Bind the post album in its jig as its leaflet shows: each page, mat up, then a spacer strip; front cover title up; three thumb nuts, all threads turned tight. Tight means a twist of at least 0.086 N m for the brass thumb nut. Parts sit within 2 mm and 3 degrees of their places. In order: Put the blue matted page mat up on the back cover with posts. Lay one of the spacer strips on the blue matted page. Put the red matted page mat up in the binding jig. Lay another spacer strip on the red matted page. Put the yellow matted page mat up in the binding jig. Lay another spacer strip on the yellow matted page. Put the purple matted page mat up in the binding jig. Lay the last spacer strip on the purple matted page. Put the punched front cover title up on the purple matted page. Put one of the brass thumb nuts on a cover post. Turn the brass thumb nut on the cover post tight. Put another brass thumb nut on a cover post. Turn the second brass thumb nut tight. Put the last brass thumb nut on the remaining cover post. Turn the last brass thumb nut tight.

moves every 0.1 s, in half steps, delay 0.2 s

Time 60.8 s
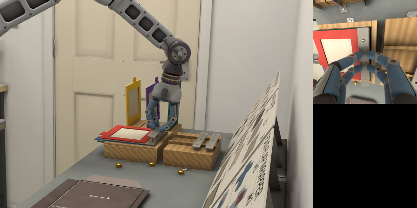C512 R506593627481598505595519474008t519488645i518512646m482513645r482486646e440480608

R499506501499500493500
R497506500497500489500
R496508501496500487500
R497508500496500484500
R496510501496500484500
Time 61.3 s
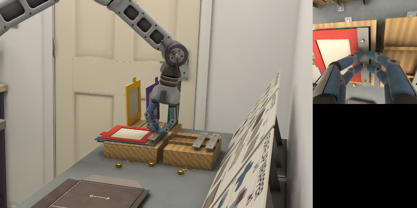C512 R505595627486599504595515474008t519488646i518512646m482513645r482485646e439479608

R496510501496500484500
R497508503496500487500
hold
hold
hold
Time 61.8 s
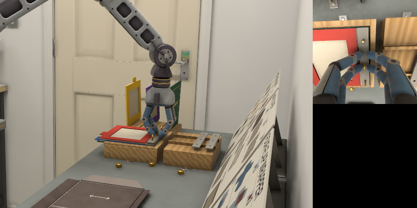C512 R505598627499600500596501474008t519488646i518512646m482513645r482485646e436474610

Rt500505498i500490496m500492497r500511496
Rt500500499i500497498m500498499r500505498
Rt500495501i500504500m500504501r500498500
Rt500494501i500507501m500506501r500496500
Rt500494501i500508501m500507501r500495500
Ri500505501m500504501r500496501
R500498500t500497501
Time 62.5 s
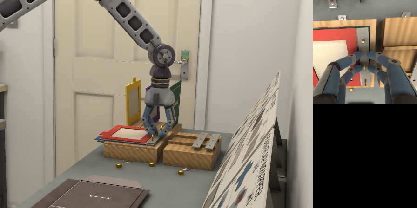C512 R505598627500600500596500474014t519484646i518514646m482515646r482485646e435474610

R500492500
R499476501499500499500
R496456504496500496500t500501500
R487442510490500487500
R476436518483500477500
